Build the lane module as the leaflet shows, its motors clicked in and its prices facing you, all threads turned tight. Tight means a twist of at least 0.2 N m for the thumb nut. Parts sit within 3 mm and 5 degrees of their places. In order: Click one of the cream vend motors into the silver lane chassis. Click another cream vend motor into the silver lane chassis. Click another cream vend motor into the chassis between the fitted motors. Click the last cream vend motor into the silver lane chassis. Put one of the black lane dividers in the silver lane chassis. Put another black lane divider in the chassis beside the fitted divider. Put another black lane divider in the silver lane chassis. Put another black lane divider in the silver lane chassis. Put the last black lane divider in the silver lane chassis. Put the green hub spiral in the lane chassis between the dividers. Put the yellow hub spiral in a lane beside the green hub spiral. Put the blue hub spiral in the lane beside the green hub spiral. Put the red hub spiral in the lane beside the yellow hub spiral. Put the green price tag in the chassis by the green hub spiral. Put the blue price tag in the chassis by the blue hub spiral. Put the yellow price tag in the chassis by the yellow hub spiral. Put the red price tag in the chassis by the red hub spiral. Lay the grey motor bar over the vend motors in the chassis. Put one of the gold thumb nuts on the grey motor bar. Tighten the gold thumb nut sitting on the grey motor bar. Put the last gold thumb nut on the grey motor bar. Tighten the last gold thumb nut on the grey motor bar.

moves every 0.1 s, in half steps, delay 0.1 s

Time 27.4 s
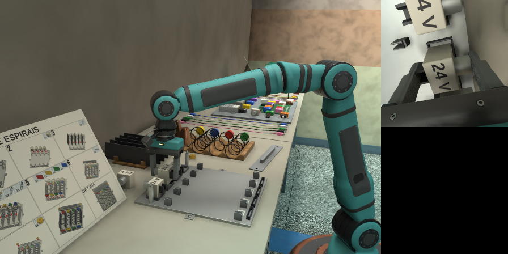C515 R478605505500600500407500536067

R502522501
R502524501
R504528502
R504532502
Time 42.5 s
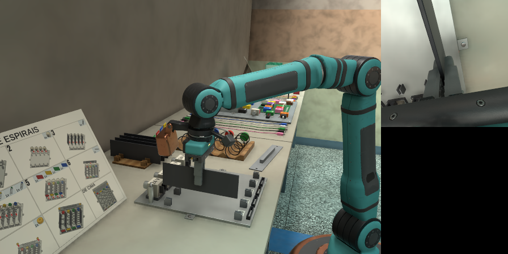C515 R505594468500600501464501407003

R510522491
hold
hold
R499500502501498507500
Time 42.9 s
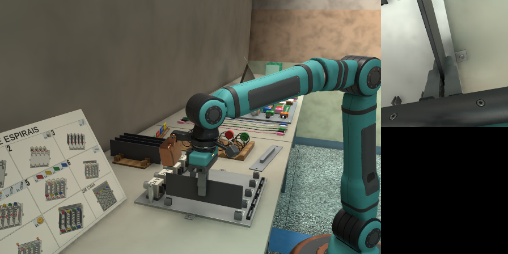C515 R506599465500600500464500407003

R499506502504498512500
R499514502
R501522503
R504520500
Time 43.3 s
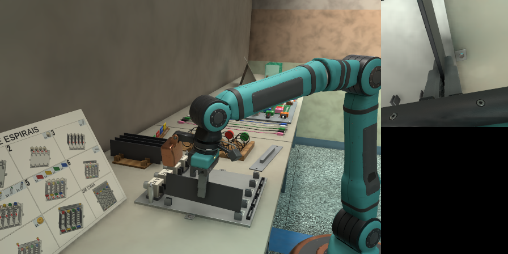C515 R506601465495600502465500406003

R509512499
R509506499499500497500
R506506500498500495500
R502512501497500490500
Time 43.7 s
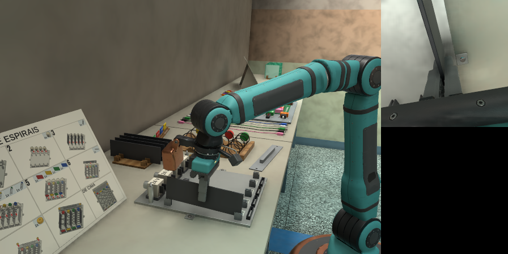C515 R506603465495600502464500407003

R502516501497500490500
R501516503
R501514503
R501508503498500499500
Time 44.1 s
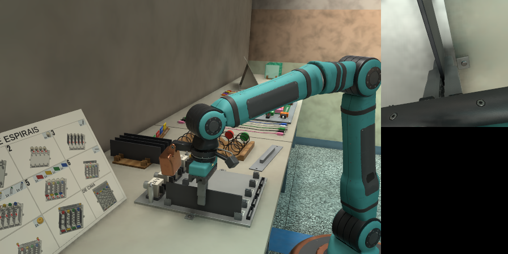C515 R506606465500600501465500407003

hold
hold
hold
R502500501500500500514
hold
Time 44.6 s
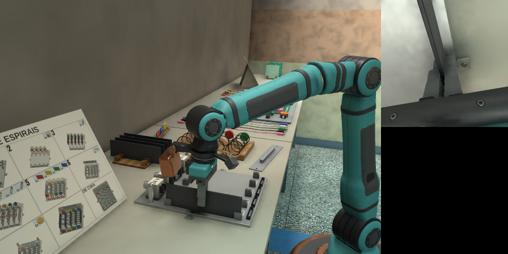C515 R506607465500600500465500406003

hold
hold
R502480501
R502448501
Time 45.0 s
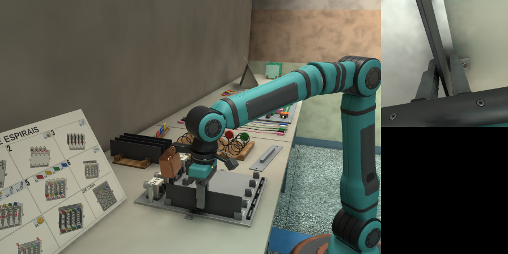C515 R506607465500600500465500407017

R497420514
R485404537
R468416569
R453440595
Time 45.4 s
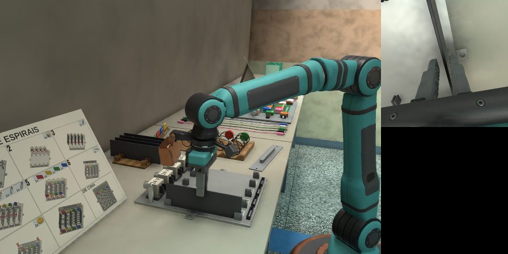C515 R505597467500600500465500406017

R444466611
R441482618500502500500
R438488621
R439492622
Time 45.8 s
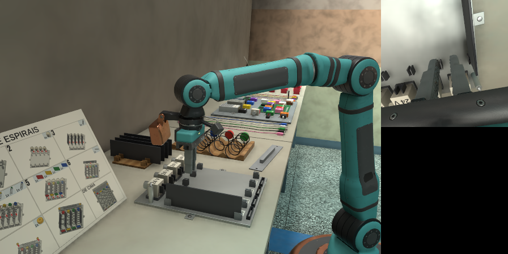C515 R496589485500600500464500407017

R439494622
R439494622
R439494622
R437496623502502501500
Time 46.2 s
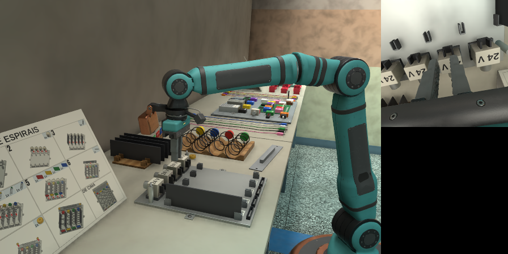C515 R487588503500600499464499407017

R439496622
R439494622
R439494622
R439496622
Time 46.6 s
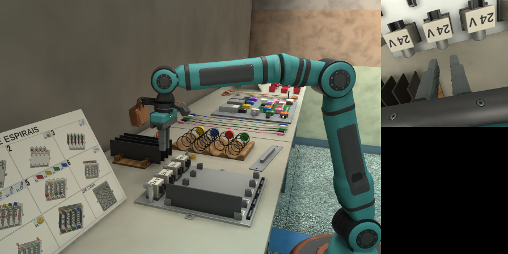C515 R475588527500600500463500407017

R444504611
R453512593
R467516564
R484510534
